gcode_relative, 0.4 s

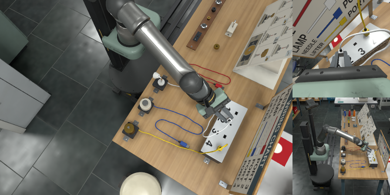R 691 -267 117, 78 0 -63, -39 -78 -49, 15. Base. Camera 587 -573 942, -23 25 -94, 85 52 -7

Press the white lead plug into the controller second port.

G91 G1 X14.4 Y0.4 Z-7.7 A-25.2 B0.1 C19.0 S0.0
